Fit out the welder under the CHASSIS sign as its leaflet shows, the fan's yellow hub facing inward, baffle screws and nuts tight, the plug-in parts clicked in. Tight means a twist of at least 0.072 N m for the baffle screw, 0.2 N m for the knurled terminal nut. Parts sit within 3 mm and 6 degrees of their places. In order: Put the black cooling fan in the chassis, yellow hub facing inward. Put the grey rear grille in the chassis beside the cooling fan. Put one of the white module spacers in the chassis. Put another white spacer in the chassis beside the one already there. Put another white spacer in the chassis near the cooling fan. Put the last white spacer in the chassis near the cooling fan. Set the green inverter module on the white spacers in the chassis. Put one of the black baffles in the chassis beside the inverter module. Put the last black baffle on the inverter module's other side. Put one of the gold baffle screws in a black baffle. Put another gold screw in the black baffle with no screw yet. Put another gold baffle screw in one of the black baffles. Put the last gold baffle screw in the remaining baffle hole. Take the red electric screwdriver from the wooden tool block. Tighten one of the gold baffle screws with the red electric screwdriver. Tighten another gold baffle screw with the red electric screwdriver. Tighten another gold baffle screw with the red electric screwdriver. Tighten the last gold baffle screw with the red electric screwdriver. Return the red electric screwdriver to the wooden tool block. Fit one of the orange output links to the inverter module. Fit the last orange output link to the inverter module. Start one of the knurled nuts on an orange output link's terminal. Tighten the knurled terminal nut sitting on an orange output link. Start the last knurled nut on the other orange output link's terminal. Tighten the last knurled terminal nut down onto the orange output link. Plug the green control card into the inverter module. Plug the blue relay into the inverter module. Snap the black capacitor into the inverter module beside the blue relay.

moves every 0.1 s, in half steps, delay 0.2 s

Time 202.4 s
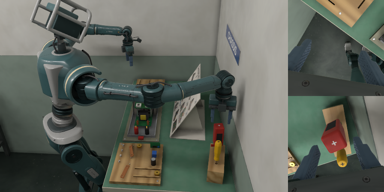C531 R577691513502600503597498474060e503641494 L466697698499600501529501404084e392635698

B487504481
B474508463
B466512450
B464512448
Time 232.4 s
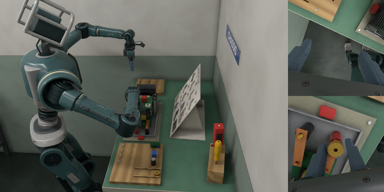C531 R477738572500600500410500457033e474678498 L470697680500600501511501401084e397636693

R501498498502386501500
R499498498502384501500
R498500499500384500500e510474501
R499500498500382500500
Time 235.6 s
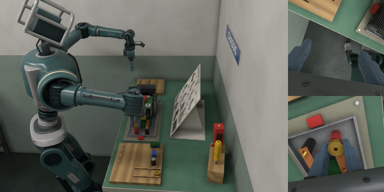C531 R478738572499600500407499537025e481656502 L470697680500600501511501401084e397636693

R502500499500618500500
R503500497500618500500
R501500496500618500500
R501500496498618499500e497510495
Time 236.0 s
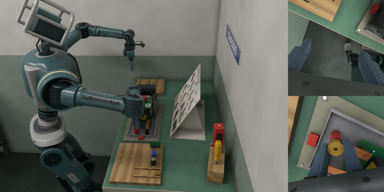C531 R478738572499600500468500595025e481659501 L470697680500600501511501401084e397635693

R501500496498616501500
R501500496500618500500
R501500496498620499500
R501500496498620499500
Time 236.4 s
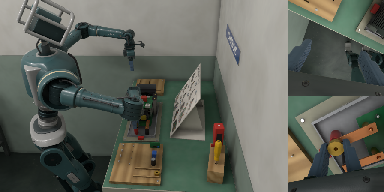C531 R478738572498600500552501585025e480662500 L470697680500600501511501401084e397635693

R501500498500618500500e495512494
R501500498498618499500
R501500498498618499500
R501500498500618500500
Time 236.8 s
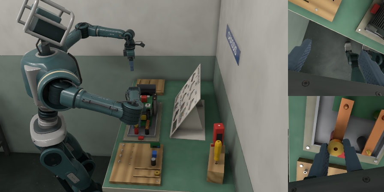C531 R478738572499600501599501513025e479665499 L470697680500600501511501401084e397635693

R501500498500618500500
R501500498498618499500
R501500498498618501500e496514499
R501500498500618500500
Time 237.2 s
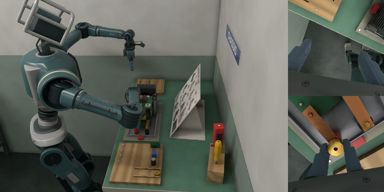C531 R477738572499600501574501432025e477670498 L470697680500600501511501401084e397635693

R501500498498618499500
R501500498498616499500
R502500499498618499500
R502500499498620499500e493516502
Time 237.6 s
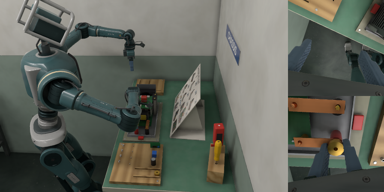C531 R477738572499600501496501400025e476674497 L470697680500600501511501401084e397636693

R502500499498620499500
R502500499498610499500
R501500496500570500500
hold
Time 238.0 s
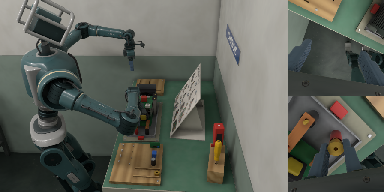C531 R477738572500600500420500440025e474678498 L470697680500600501511501401084e397635693

R501500498
hold
R500500500498500501510
R500500500498500501509
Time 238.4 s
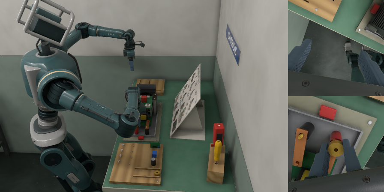C531 R478738572500600501409500458024e473678497 L470697680500600501511501401084e397635693

R500500500500498500500
hold
R498500499500492500500
R498500499500452500500
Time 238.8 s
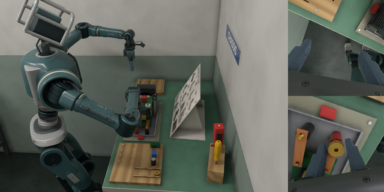C531 R478738572500600500410500457033e473678497 L470697680500600501511501401084e397635693

R500500500500408500500
R500500500500386500500
R499500498502382501500
R499498498502382501500e511474499
